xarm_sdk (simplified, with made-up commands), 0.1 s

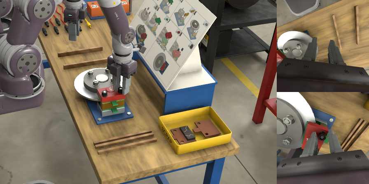R 413 -113 115, 1 0 -100, 49 -87 0, 30. L 333 176 190, 0 0 -100, 54 84 0, 31. Base. Camera -112 -1325 1070, 35 72 -59, 91 -40 6
right.set_servo_cartesian([413.2, -112.5, 115.1, 179.8, -0.3, 29.1])
right.set_gripper_position(276)
left.set_servo_cartesian([332.9, 176.0, 189.7, -179.8, -0.2, 147.3])
left.set_gripper_position(285)
base.move(0.0, 0.0, 0.0)

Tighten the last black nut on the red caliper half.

right.set_servo_cartesian([412.3, -112.1, 115.0, 179.8, -0.2, 54.5])
left.set_servo_cartesian([332.2, 176.0, 189.9, -179.9, -0.2, 147.3])
base.move(-0.1, 0.1, 0.0)
